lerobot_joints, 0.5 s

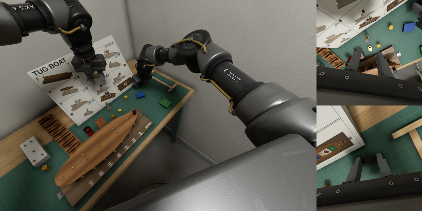R joints 89 6 -124 52 -40 3 -50, 747 -125 16, 41 12 -90, 28 -96 0, 36. L joints 110 -2 -121 59 -73 33 -43, 631 77 197, 0 0 -100, -24 -97 0, 36. Torso joints 711. Base. Camera 121 -25 600, 58 -20 -79, -33 -94 0
{"right_j1.pos": 88.7, "right_j2.pos": 5.9, "right_j3.pos": -124.4, "right_j4.pos": 52.5, "right_j5.pos": -40.3, "right_j6.pos": 3.2, "right_j7.pos": -50.2, "right_grip.pos": 32, "left_j1.pos": 110.1, "left_j2.pos": -1.8, "left_j3.pos": -120.6, "left_j4.pos": 59.4, "left_j5.pos": -72.5, "left_j6.pos": 32.8, "left_j7.pos": -43.0, "left_grip.pos": 33, "t1.pos": 711.0, "forward.pos": 0.0, "left.pos": 0.0, "turn_left.pos": 0.0}

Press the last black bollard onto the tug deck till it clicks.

{"right_j1.pos": 89.4, "right_j2.pos": 6.3, "right_j3.pos": -124.1, "right_j4.pos": 53.7, "right_j5.pos": -40.8, "right_j6.pos": 2.9, "right_j7.pos": -49.8, "right_grip.pos": 0, "left_j1.pos": 110.1, "left_j2.pos": -1.8, "left_j3.pos": -120.6, "left_j4.pos": 59.5, "left_j5.pos": -72.5, "left_j6.pos": 32.8, "left_j7.pos": -43.0, "left_grip.pos": 33, "t1.pos": 711.1, "forward.pos": -0.2, "left.pos": 0.0, "turn_left.pos": 0.0}
